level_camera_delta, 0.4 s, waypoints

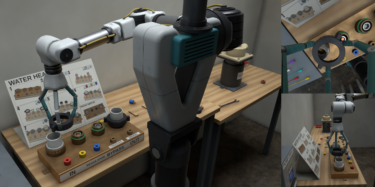R -302 618 942, 0 100 0, 95 -1 -32, 84, tips 0 -46 199, 42 25 199, -43 25 199. Base. Camera 787, 1 47 88, 100 -1 0

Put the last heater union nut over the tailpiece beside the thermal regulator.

R475518463499460501485t500517498i478488497m523487496 B500500500
